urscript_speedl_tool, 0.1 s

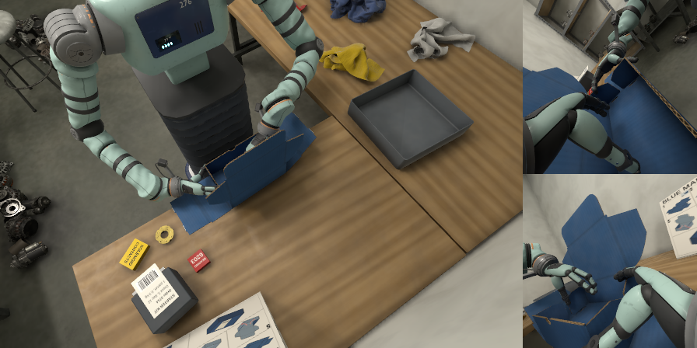R -186 807 408, 76 22 61, 65 -21 -73, 81, tips 13 -23 96, 18 100 98, 8 103 97. L -69 806 451, -1 99 -13, 66 10 74, 81, tips 14 9 104, 18 -90 104, 4 -85 106. Base. Camera 1710, -6 89 45, 100 6 0

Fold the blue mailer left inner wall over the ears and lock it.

speedl(in_tool([0.000, 0.000, 0.000, 0.00, 0.00, 0.00]), a=5) # right
rq_move(2) # right
set_thumb([0.000, 0.000, 0.000]) # right
set_index([0.002, -0.011, -0.003]) # right
set_middle([0.000, 0.000, 0.000]) # right
speedl(in_tool([-0.036, 0.096, -0.157, 0.42, -0.03, -0.57]), a=5) # left
rq_move(0) # left
set_thumb([0.000, 0.000, 0.000]) # left
set_index([0.000, 0.000, 0.000]) # left
set_middle([0.000, 0.000, 0.000]) # left
set_base([0.000, 0.000, 0.00])
